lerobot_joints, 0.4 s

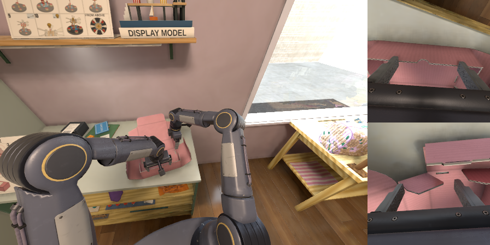R joints 6 55 24 69 -37 66 -65, 595 -133 76, 1 10 -99, -100 -3 -2, 92. L joints -37 42 -5 103 -31 41 57, 442 -7 86, 19 0 -98, -2 100 0, 110. Torso joints 544. Base. Head -18 40. Camera 52 -26 708, 73 -23 -64, -30 -95 0
{"right_j1.pos": 6.0, "right_j2.pos": 54.8, "right_j3.pos": 24.4, "right_j4.pos": 68.7, "right_j5.pos": -37.4, "right_j6.pos": 65.9, "right_j7.pos": -65.0, "right_grip.pos": 84, "left_j1.pos": -36.6, "left_j2.pos": 42.2, "left_j3.pos": -4.7, "left_j4.pos": 103.2, "left_j5.pos": -31.2, "left_j6.pos": 40.7, "left_j7.pos": 57.4, "left_grip.pos": 100, "t1.pos": 544.1, "forward.pos": 0.0, "left.pos": 0.0, "turn_left.pos": 0.0, "pan.pos": -17.7, "tilt.pos": 40.0}

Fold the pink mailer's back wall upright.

{"right_j1.pos": 7.1, "right_j2.pos": 48.5, "right_j3.pos": 24.9, "right_j4.pos": 78.9, "right_j5.pos": -36.0, "right_j6.pos": 64.6, "right_j7.pos": -62.1, "right_grip.pos": 83, "left_j1.pos": -35.8, "left_j2.pos": 44.1, "left_j3.pos": -4.8, "left_j4.pos": 103.3, "left_j5.pos": -31.2, "left_j6.pos": 39.2, "left_j7.pos": 57.6, "left_grip.pos": 100, "t1.pos": 542.7, "forward.pos": -0.1, "left.pos": 0.0, "turn_left.pos": 0.0, "pan.pos": -17.7, "tilt.pos": 40.0}
